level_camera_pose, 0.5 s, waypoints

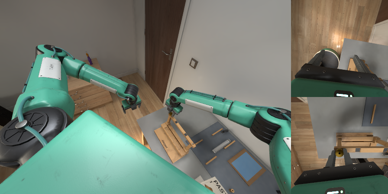R 189 669 400, 2 100 0, 60 -1 -80, 26. L -95 622 409, -9 98 15, 89 1 46, 97. Base. Head 32 50. Camera 933, 0 77 64, 100 0 0
R547667350502600500560499420026 L476655352491598515589501546097 B500500500 E500500

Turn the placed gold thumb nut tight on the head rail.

R547667350502600500461501408022
